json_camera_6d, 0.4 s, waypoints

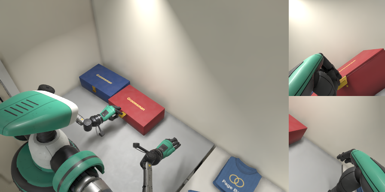R 121 285 1188, 26 43 86, 63 -76 19, 96, tips 15 -12 123, 21 104 125, 4 106 125, -12 107 122, -28 105 102. L -146 110 1398, 59 11 80, -51 82 26, 0, tips 21 -44 80, 18 -47 124, 6 -43 74, -10 -40 66, -22 -39 60. Base. Camera 1205, -1 -69 -73
{"right": {"position": [0.121, 0.285, 1.188], "rotation": [-0.734, -0.493, 0.467, 0.627, -0.756, 0.188], "gripper": 0.096, "thumb": [0.015, -0.012, 0.123], "index": [0.021, 0.104, 0.125], "middle": [0.004, 0.106, 0.125], "ring": [-0.012, 0.107, 0.122], "little": [-0.028, 0.105, 0.102]}, "left": {"position": [-0.146, 0.110, 1.398], "rotation": [0.628, 0.561, -0.539, -0.506, 0.821, 0.264], "gripper": 0.000, "thumb": [0.021, -0.044, 0.080], "index": [0.018, -0.047, 0.124], "middle": [0.006, -0.043, 0.074], "ring": [-0.010, -0.040, 0.066], "little": [-0.022, -0.039, 0.060]}, "base": [0.000, 0.000, 0.000]}

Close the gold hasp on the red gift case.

{"right": {"position": [0.122, 0.285, 1.187], "rotation": [-0.732, -0.495, 0.468, 0.631, -0.751, 0.193], "gripper": 0.096, "thumb": [0.015, -0.013, 0.123], "index": [0.021, 0.105, 0.124], "middle": [0.004, 0.107, 0.125], "ring": [-0.012, 0.107, 0.122], "little": [-0.028, 0.105, 0.102]}, "left": {"position": [-0.147, 0.111, 1.399], "rotation": [0.635, 0.557, -0.535, -0.503, 0.824, 0.261], "gripper": 0.000, "thumb": [0.021, -0.044, 0.080], "index": [0.018, -0.048, 0.124], "middle": [0.006, -0.043, 0.074], "ring": [-0.010, -0.040, 0.066], "little": [-0.022, -0.039, 0.060]}, "base": [0.000, 0.000, 0.000]}
